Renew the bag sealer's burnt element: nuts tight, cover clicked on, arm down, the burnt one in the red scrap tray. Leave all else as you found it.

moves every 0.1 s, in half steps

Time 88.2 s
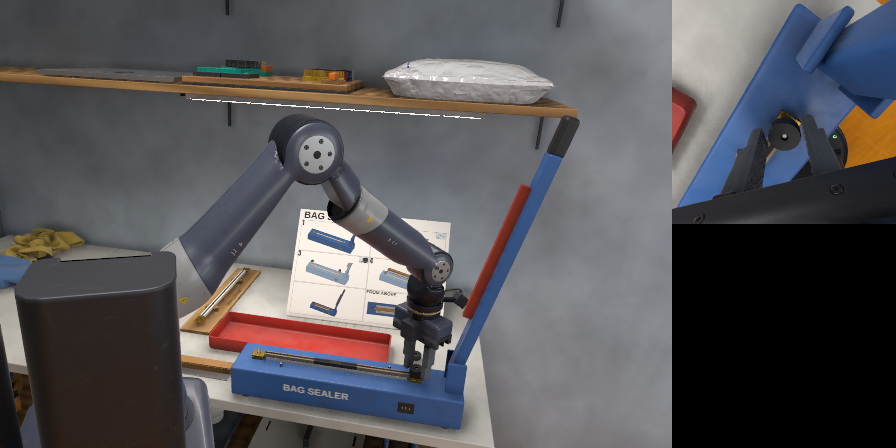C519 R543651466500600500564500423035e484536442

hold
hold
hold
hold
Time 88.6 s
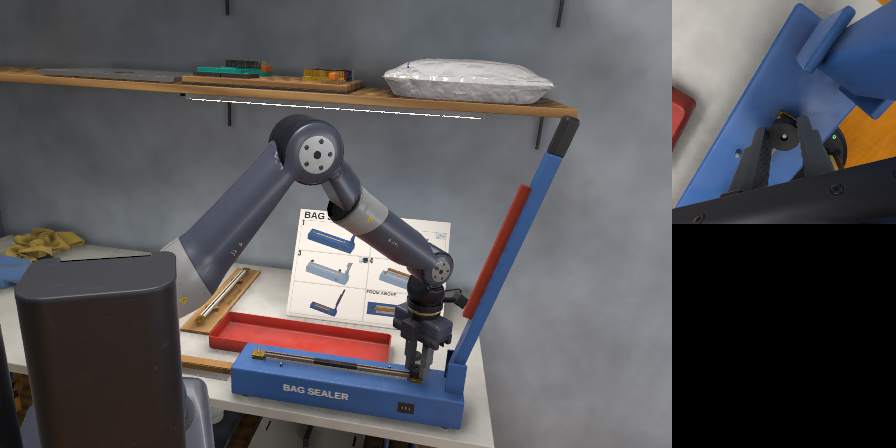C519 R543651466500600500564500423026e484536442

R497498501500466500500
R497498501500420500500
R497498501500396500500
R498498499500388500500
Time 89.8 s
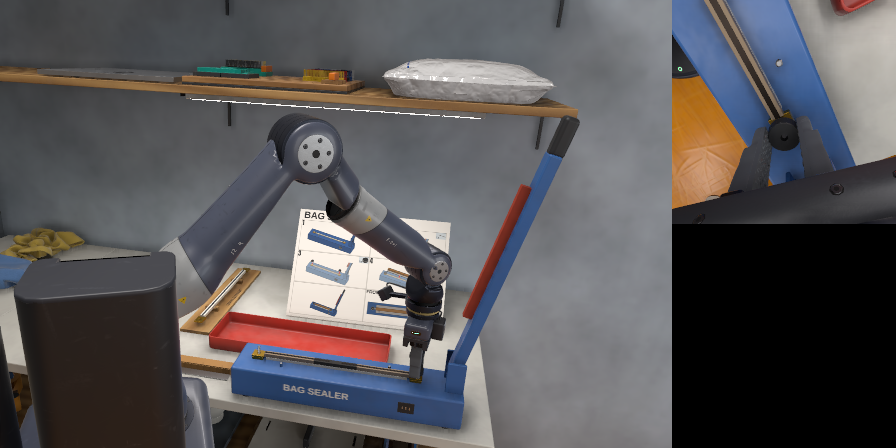C519 R543651466501600500524500597026e484536442

R500498500499386502500
R502498501499388502500
R501498503500388500500
R501498503500388500500
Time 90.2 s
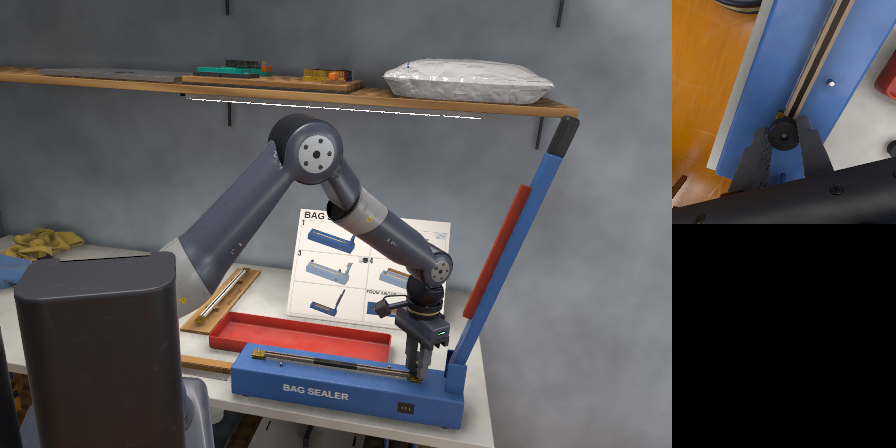C519 R543651466500600499442501582026e484536442

R501498503500388500500
R501498503500388500500
R501498503500386500500
R501498503502386501500
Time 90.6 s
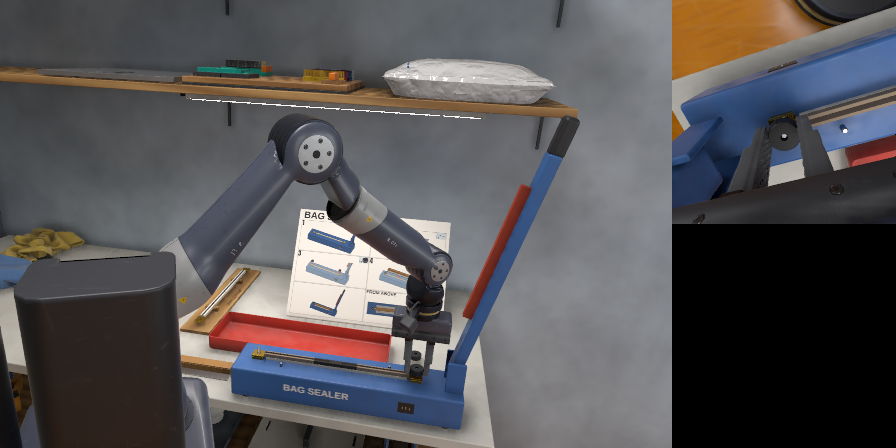C519 R543651466501600499400501510026e484536442

R499498502502388501500
R498498504500388500500
R498498504499388502500
R498498504499388502500
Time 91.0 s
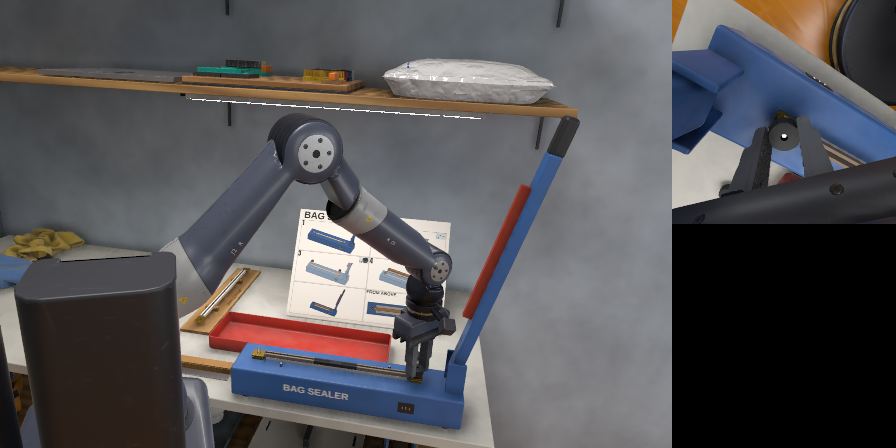C519 R543651466501600499427500431026e484536442

R498498504499422502500
R499498502499466502500
hold
hold
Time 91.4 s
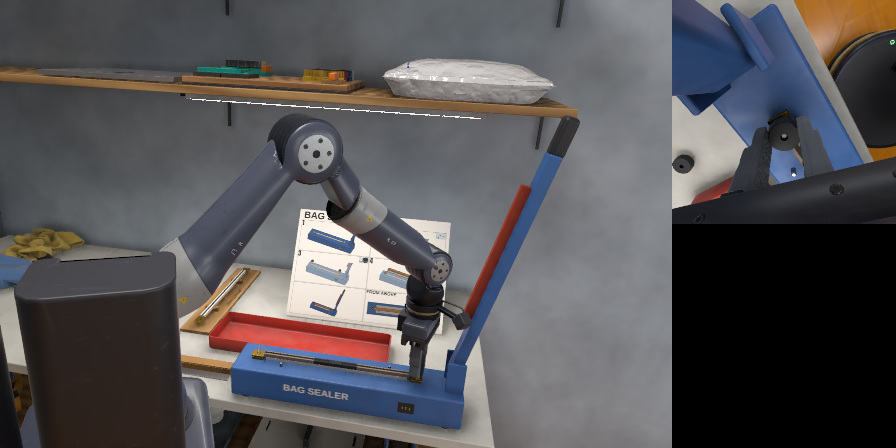C519 R543651466501600499456500410026e484536442

R497498501500502500510
R496498503500502500508
hold
hold
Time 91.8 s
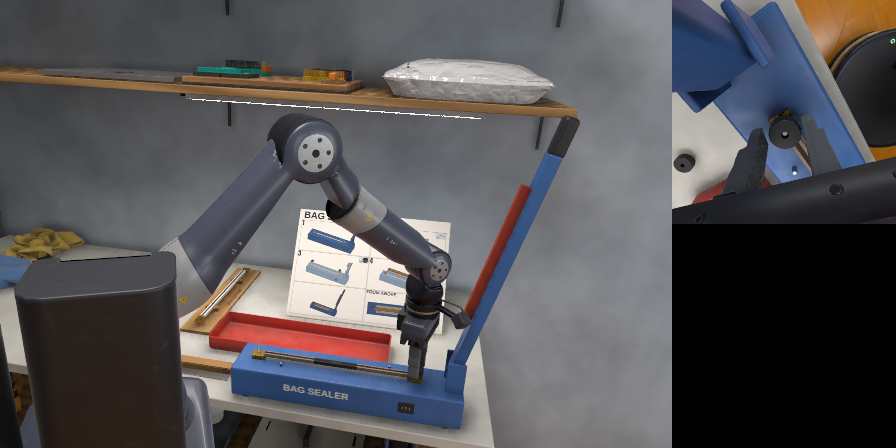C519 R543651467501600499456500410034e484536442

hold
R500500500500534500500
R500500500500580500500
R498498499500606500500
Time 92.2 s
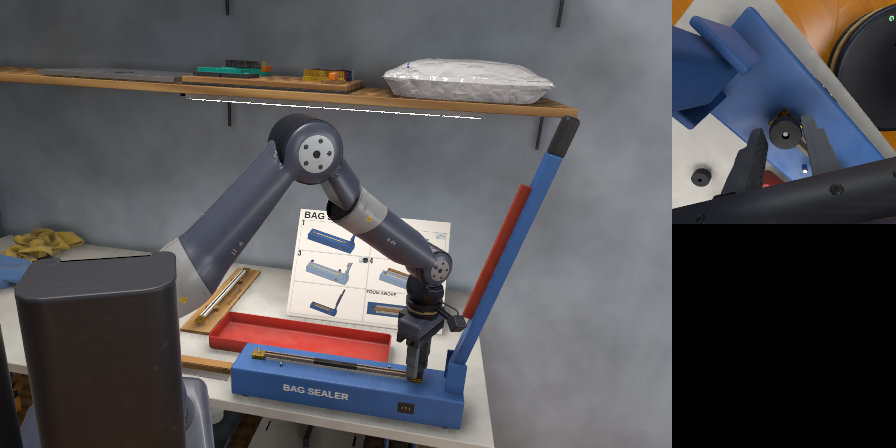C519 R543651467501600499432500427034e484536442

R498498499500612500500
R498498499501612498500
R498500499501612498500
R498498499500612500500
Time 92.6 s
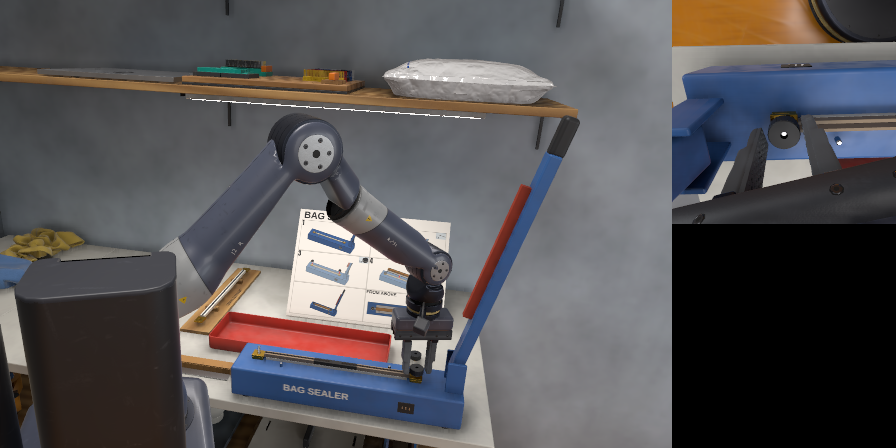C519 R543651466501600500400501503034e484536442

R498498499500612500500
R498500499500612500500
R498500499500612500500
R500498500500612500500
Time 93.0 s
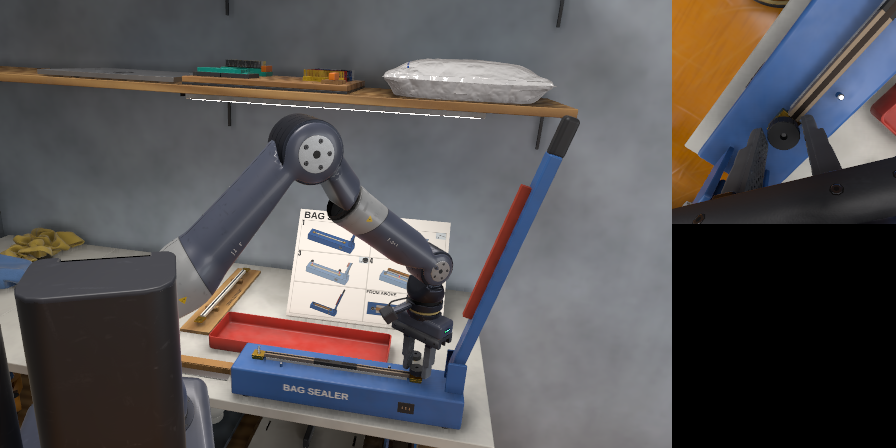C519 R543651466500600499437500577034e484536442

R499498502499612497500
R497500501499612497500
R497498501500612500500
R498498499500612500500
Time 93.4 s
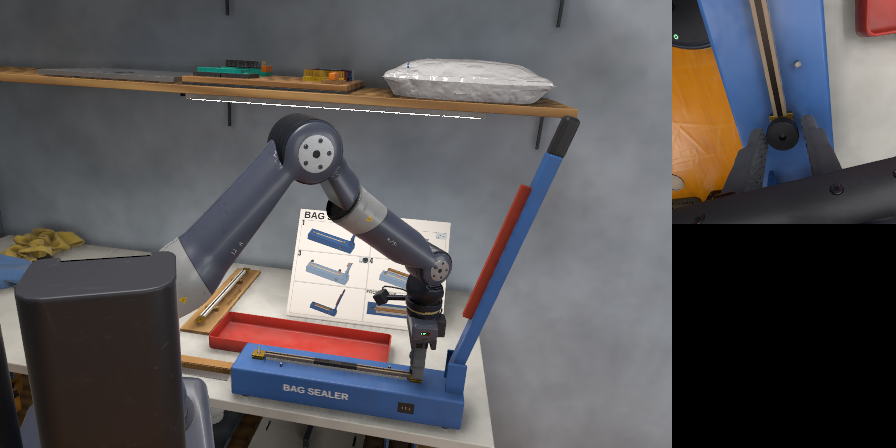C519 R543651466500600499517501599034e484536442

R498500499501612498500
R498500499501612498500
R498498499500612500500
R500498500500612500500
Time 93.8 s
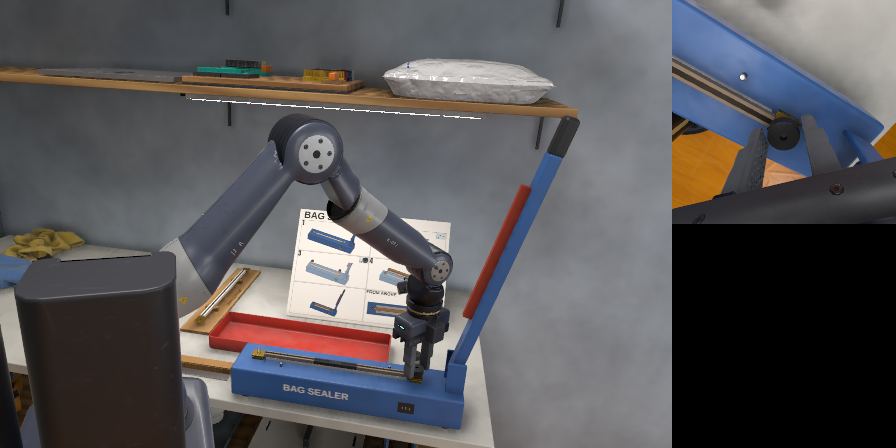C519 R543651466500600499586500552034e484536442

R500498500501612498500
R498500499499612497500
R497500501498612499500
R497498501500612500500
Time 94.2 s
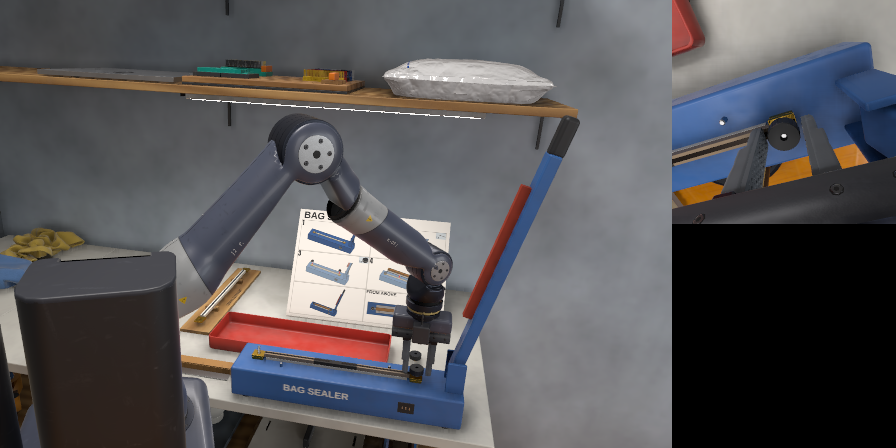C519 R543651466500600499595500469034e484536442

R498498499501610498500
R498498499501578498500
R498498499500532500500
hold
